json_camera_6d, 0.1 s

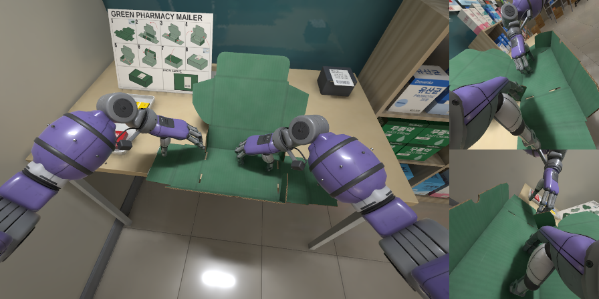R 93 46 632, 1 56 83, -94 -27 19, 70, tips 16 1 124, 20 84 124, 4 88 125, -12 89 122. L -134 0 618, 2 53 85, -97 22 -11, 96, tips 15 7 125, 25 -113 121, 5 -101 125, -13 -102 122. Base. Head 7 53. Camera 546, 0 -61 -79
{"right": {"position": [0.093, 0.046, 0.632], "rotation": [-0.330, 0.785, -0.524, -0.944, -0.268, 0.193], "gripper": 0.070, "thumb": [0.016, 0.001, 0.124], "index": [0.020, 0.084, 0.124], "middle": [0.004, 0.088, 0.125], "ring": [-0.012, 0.089, 0.122]}, "left": {"position": [-0.134, 0.000, 0.618], "rotation": [0.240, 0.819, -0.521, -0.970, 0.215, -0.109], "gripper": 0.096, "thumb": [0.015, 0.007, 0.125], "index": [0.025, -0.113, 0.121], "middle": [0.005, -0.101, 0.125], "ring": [-0.013, -0.102, 0.122]}, "base": [0.000, 0.000, 0.000], "head": [0.120, 0.919]}

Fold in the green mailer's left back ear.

{"right": {"position": [0.093, 0.057, 0.641], "rotation": [-0.326, 0.783, -0.530, -0.945, -0.261, 0.196], "gripper": 0.066, "thumb": [0.015, 0.007, 0.124], "index": [0.021, 0.087, 0.125], "middle": [0.004, 0.088, 0.125], "ring": [-0.012, 0.089, 0.122]}, "left": {"position": [-0.112, 0.017, 0.612], "rotation": [0.209, 0.853, -0.479, -0.978, 0.194, -0.081], "gripper": 0.096, "thumb": [0.015, 0.007, 0.125], "index": [0.025, -0.111, 0.122], "middle": [0.004, -0.102, 0.125], "ring": [-0.013, -0.102, 0.122]}, "base": [0.000, 0.000, 0.000], "head": [0.120, 0.919]}
